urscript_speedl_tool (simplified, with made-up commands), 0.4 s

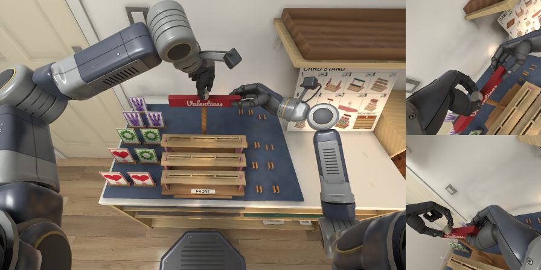R 98 375 401, -97 26 -2, -2 1 100, 19, tips 15 30 125, 21 64 126, 4 64 125, -12 64 122, -27 66 109. L 3 342 401, 0 100 0, -35 0 -93, 21, tips 18 -28 125, 23 -65 125, 6 -63 125, -10 -41 57, -21 -41 52. Base. Head 0 54. Camera 681, 0 81 58, 100 0 0

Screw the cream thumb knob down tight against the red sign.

right: speedl(in_tool([0.000, 0.000, 0.000, 0.00, 0.00, 0.00]), a=5)
right: rq_move(210)
right: set_thumb([0.000, 0.000, 0.000])
right: set_index([0.000, 0.000, 0.000])
right: set_middle([0.000, 0.000, 0.000])
right: set_ring([0.000, 0.000, 0.000])
right: set_little([0.000, 0.000, 0.000])
left: speedl(in_tool([0.000, 0.000, 0.000, 0.00, 0.00, 0.43]), a=5)
left: rq_move(241)
left: set_thumb([-0.003, -0.001, -0.002])
left: set_index([0.000, 0.000, 0.000])
left: set_middle([0.000, 0.000, 0.000])
left: set_ring([-0.001, -0.003, -0.001])
left: set_little([0.000, 0.000, 0.000])
set_base([0.000, 0.000, 0.000])
set_head([0.00, 0.00])
